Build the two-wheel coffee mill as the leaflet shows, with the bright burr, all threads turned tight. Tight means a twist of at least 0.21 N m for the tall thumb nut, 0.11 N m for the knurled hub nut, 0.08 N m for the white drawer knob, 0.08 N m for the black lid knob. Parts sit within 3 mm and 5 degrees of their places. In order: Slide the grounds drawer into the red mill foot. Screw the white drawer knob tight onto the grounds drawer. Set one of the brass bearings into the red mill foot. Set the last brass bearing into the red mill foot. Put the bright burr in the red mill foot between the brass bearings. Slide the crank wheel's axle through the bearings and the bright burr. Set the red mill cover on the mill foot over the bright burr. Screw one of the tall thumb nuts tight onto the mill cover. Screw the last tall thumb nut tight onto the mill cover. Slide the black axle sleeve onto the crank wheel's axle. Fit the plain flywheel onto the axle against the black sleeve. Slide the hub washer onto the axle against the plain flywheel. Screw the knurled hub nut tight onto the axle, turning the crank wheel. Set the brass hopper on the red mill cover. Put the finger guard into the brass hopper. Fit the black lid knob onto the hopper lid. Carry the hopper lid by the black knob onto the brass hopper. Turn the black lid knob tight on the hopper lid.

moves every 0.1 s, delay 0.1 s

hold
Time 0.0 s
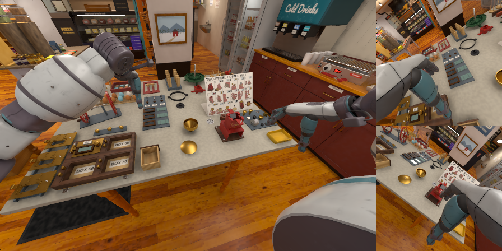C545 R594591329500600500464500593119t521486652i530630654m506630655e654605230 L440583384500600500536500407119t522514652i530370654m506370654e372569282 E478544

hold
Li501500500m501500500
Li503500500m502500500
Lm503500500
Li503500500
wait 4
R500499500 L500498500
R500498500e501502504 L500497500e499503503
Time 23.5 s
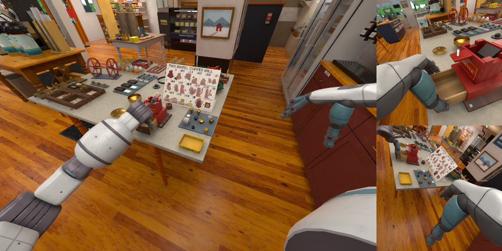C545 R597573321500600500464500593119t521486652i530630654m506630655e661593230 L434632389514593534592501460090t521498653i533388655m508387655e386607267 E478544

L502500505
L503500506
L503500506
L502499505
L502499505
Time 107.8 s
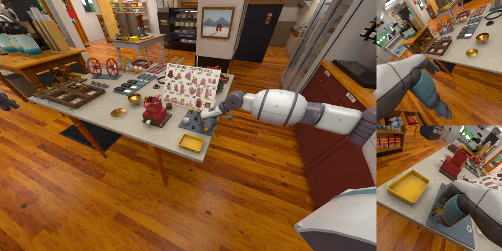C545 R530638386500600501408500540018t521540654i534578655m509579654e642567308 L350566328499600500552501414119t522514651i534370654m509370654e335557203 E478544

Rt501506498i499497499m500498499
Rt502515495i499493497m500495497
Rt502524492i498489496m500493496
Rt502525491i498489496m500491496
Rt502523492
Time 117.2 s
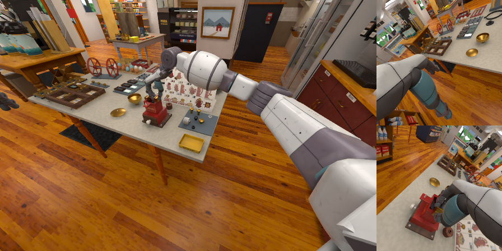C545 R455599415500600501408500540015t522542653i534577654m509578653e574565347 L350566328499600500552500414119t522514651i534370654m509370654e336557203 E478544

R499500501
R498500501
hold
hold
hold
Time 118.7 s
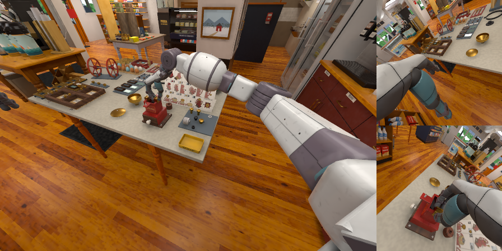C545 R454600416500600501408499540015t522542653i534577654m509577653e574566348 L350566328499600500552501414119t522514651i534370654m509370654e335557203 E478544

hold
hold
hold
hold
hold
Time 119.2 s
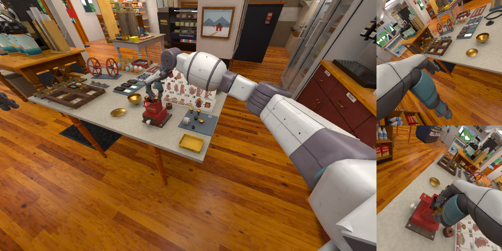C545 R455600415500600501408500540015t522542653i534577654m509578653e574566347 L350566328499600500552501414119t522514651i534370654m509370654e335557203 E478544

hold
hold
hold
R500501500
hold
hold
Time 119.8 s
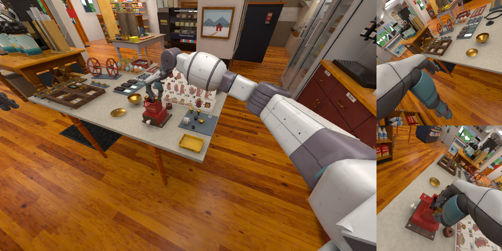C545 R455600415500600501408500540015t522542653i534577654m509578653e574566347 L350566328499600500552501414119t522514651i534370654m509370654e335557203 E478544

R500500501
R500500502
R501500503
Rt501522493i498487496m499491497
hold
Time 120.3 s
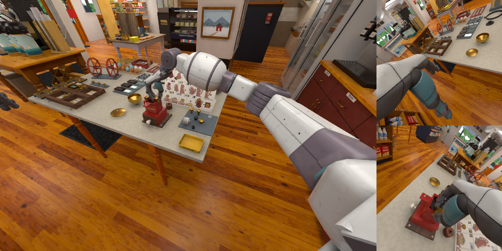C545 R455600416500600501408500540015t523542653i534577654m509578653e573566348 L350566328499600500552501414119t522514651i534370654m509370654e335557203 E478544

hold
hold
hold
hold
R501502502
R501503502
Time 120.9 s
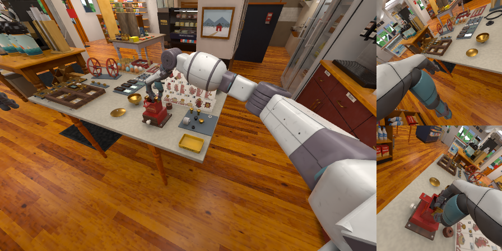C545 R455600416500600501408500540015t523541653i535577654m508578654e574566348 L350566328499600500552501414119t522514651i534370654m509370654e335557203 E478544

R500504501
R500504500
R500505499
R500505499
hold
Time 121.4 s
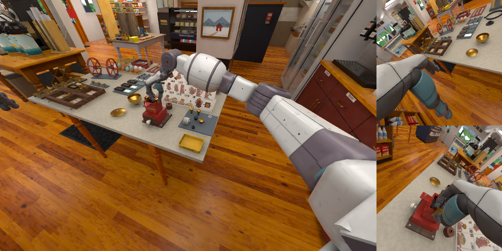C545 R455602415500600501408500540015t522541653i535577654m508578654e574567347 L350566328499600500552500414119t522514651i534370654m509370654e335557203 E478544

hold
hold
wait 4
Rt500512496i498494498m500495498
Rt500501500i500499500m500499500
Rt500499500i500501500m500501500
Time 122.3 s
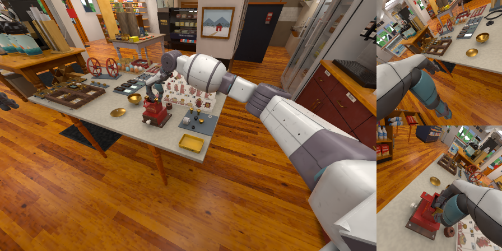C545 R455602415500600501408500540016t522541653i534577654m508578654e574567347 L350566328499600500552501414119t522514651i534370654m509370654e335557203 E478544

hold
Rt500500499i500501500m500501500
Ri500501500m500501500
Rt500496500i500505500m500505500
Rt500492500i500506500m500506500
Rt500493500i499504500
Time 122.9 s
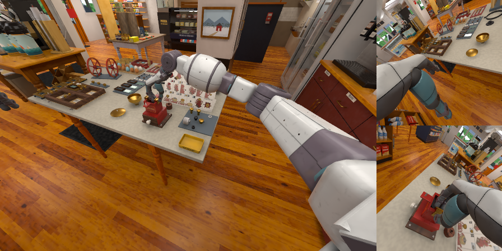C545 R455602415500600501408500540024t522537653i535581654m508582654e574567347 L350566328499600500552501414119t522514651i534370654m509370654e335557203 E478544

Rt500497500m500501500
Rm500499500
hold
hold
R500496500
R500490500t500499500i500501500
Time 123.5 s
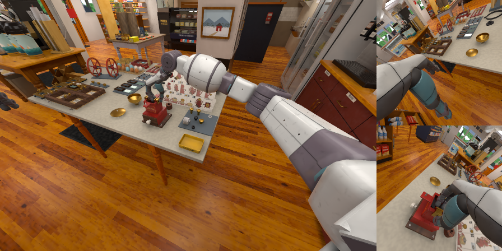C545 R455602415500600501408500540031t521532653i534584655m508584654e574567347 L350566328499600500552501414119t522514651i534370654m509370654e335557203 E478544

R502481499500502500500t500496500i500504500m501504500
R506474498500505500500t500492500i500507500m501507500
R518477497500514500500t500490500i500510500m500510500
R531488494500525500500t500490500i500510500m500510500e535490495
R541504492500533499500
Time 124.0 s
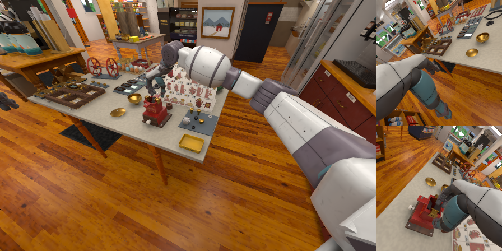C545 R461593414500600501418500557051t521523653i534594655m509594654e581562346 L350566328500600500552500414119t522514651i534370654m509370654e336557203 E478544

R541513492500535500500
R538522492500536500500
R534529493499536500500
R533532493499537499500
R533534493500537499500e509512493
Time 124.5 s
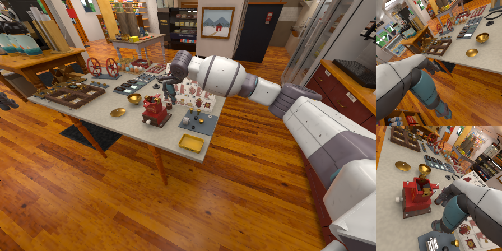C545 R478602410500600501460499592057t521519653i534597655m509597654e594565342 L350565328499600500552501414119t522514651i534370654m509370654e335557203 E478544

R533534493500537499500e506512494
R534533494500536499500e502514495
R532532494499534499500e499517496
R527528495499530499500e496515497
R520521496499523498500e495511499
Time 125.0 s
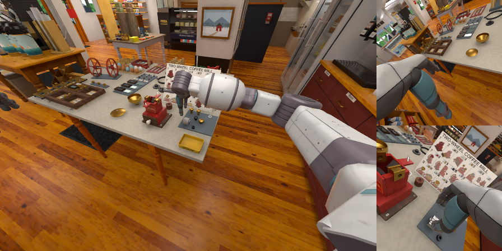C545 R496619407499600501525499597057t521519653i534597655m509597654e597574338 L350566328499600500552501414119t522514651i534370654m509370654e335557203 E478544

R513514497500516498500e495507500
R507508498500508499500
R502503499500503499500
hold
hold
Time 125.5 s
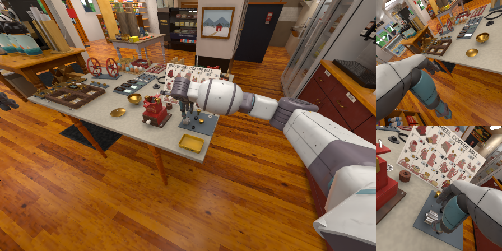C545 R500623406501600501539499592057t521519653i534597655m509597654e597576338 L350566328499600500552501414119t522514651i534370654m509370654e335557203 E478544

hold
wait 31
R500501500
R500506500
R500512500499500500500
R500520500499499500500
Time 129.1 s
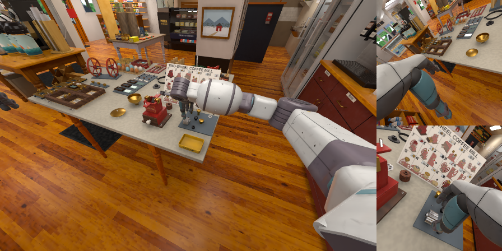C545 R499624406501600501539499592057t521519653i534597655m509597654e596577338 L350566328499600500552501414119t522514651i534370654m509370654e335557203 E478544

R500526500
R500527499
R500523500t500504500i500498500m500498500
R500516500t500507500i500495500m500495500e501504498
R501511500
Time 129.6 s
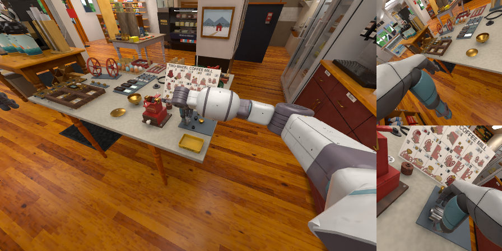C545 R499634406501600500538500592057t521520653i534597655m509597654e596581336 L350566328499600500552501414119t522514651i534370654m509370654e335557203 E478544

R501504500t500505500i500495500m500495500
Rt500504500i500495500m500495500
Rt500498500i500495500m500495500
Rt501509498i499496499m500496499
Rt502521495i499492498m499493497
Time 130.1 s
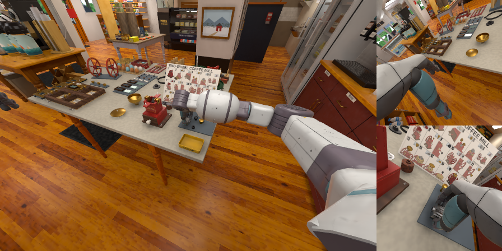C545 R500637406501600500538499592045t521525654i534590655m509590655e596582336 L350566328499600500552501414119t522514651i534370654m509370654e335557203 E478544

Rt503531492i499489497m499489496
Ri499488497
Rt502528493i499485497m500486496
hold
hold
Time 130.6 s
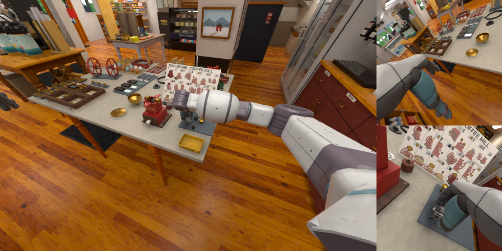C545 R500637405501600500538499592042t522528653i534590654m509590654e596582336 L350566328499600500552501414119t522514651i534370654m509370654e335557203 E478544

Ri498486497m499487496
hold
hold
hold
R500493500
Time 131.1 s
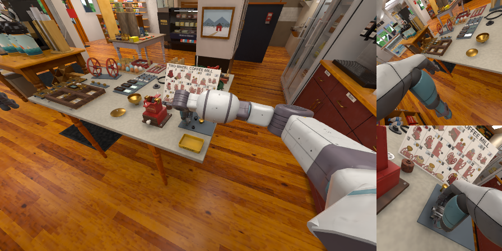C545 R500637405501600500538499592041t521528653i533590654m509590654e596582336 L350566328499600500552501414119t522514651i534370654m509370654e335557203 E478544

R499484501
R495468502
R489456503e492483509
R477445504e479479515
R467440507e467477518
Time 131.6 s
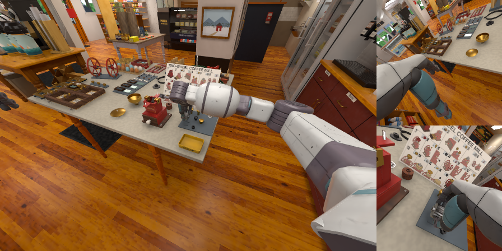C545 R497625406501600500538499592041t521528653i533590654m509590654e595578338 L350565328499600500552501414119t522514651i534370654m509370654e335557203 E478544

R459439509500501500500e458477519
R458440511e455475518
R456445510e452475516
R454451510e449475514
R448463511e443478511
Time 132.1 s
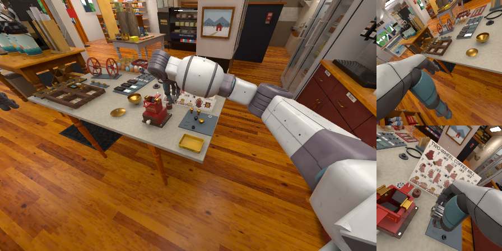C545 R477596411501600500539500592041t521528653i533590654m509590654e575567347 L350566328499600500552500414119t522514651i534370654m509370654e335557203 E478544

R442477512501501499500e438483507
R437490513e434489502
R439500513e437492498
R459513509e459500497
R481520504e483507497
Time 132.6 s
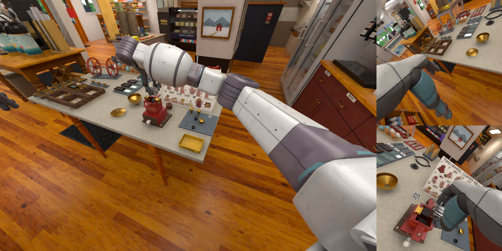C545 R447590418502600500540500592041t521528653i533590654m509590654e541558350 L351566328499600500552500414119t522514651i534370654m509370654e336557203 E478544

R498517501e499509498
R501506500e502504499
hold
hold
hold
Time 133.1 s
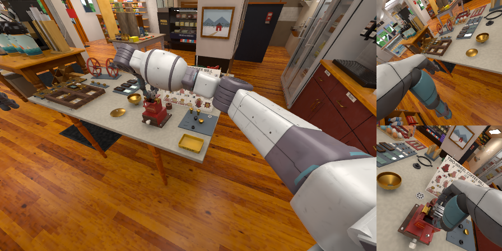C545 R446595418501600501540499592041t521528653i533590654m509590654e540561349 L350566328499600500552500414119t522514651i534370654m509370654e335557203 E478544

hold
hold
hold
hold
hold
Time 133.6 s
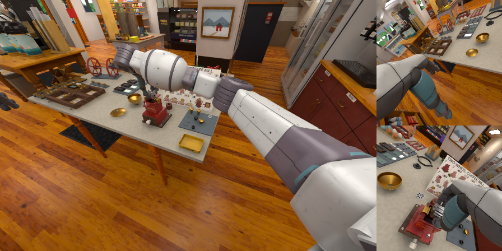C545 R446595419501600501540499592041t521528653i533590654m509590654e540561349 L350566328499600500552500414119t522514651i534370654m509370654e335557203 E478544

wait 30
R501499500
R501500500
R501502500
R501503499
R501503499
R500503500
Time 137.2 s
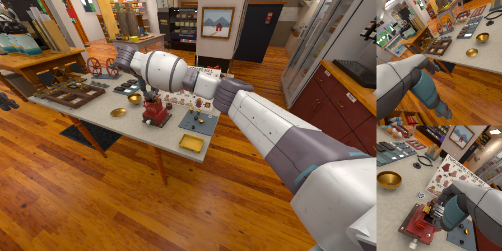C545 R447597418502600501540499592041t521528653i533590654m509590654e540562349 L350566328499600500552500414119t522514651i534370654m509370654e335557203 E478544

R499502500
R498501500
R500500499
R503500499
R502500499
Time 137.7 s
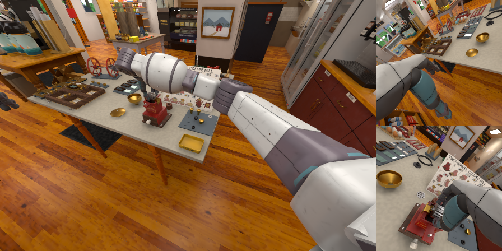C545 R446598419502600501540499592041t521528653i533590654m509590654e540563349 L350566328499600500552500414119t522514651i534370654m509370654e336557203 E478544

R499500500
R498502500
R499503500
R500503499
R501503499
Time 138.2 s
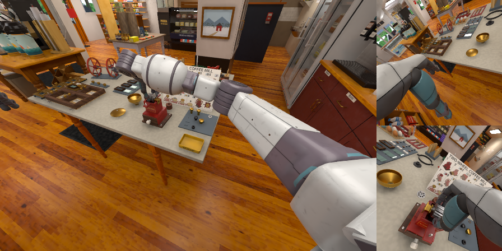C545 R446600419502600501540499592041t521528653i533590654m509590654e540564349 L350566328499600500552500414119t522514651i534370654m509370654e336557203 E478544

R501504499
R501503500
R500501500
hold
R500501499500500500500t501528493i499486497
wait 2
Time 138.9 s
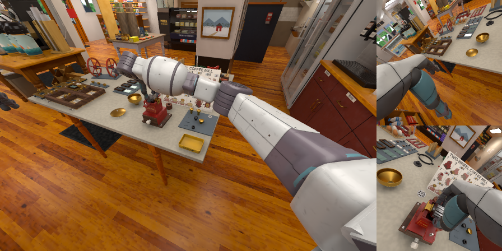C545 R446601419501600500540499592041t521528653i534590654m509590654e540565349 L350566328499600500552500414119t522514651i534370654m509370654e335557203 E478544

R500501500
hold
hold
hold
R500499500500500500500
hold
hold
hold
R500498500
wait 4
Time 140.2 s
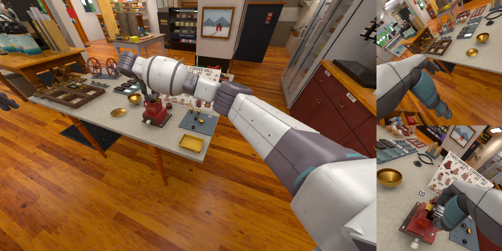C545 R446601419501600500540500592041t520528653i534590654m509590654e540565349 L350566328499600500552500414119t522514651i534370654m509370654e335557203 E478544

R500501499t501514497i499493499m500493498
R500502499t501500500i500499500m500499500
Rt500499500i500501500m500501500
Rt500499500
R500502500t500498500i500502500m500502500
Rt500497500i500502500
Rt500492500i500506500m500505500
Rt500490500i500508500
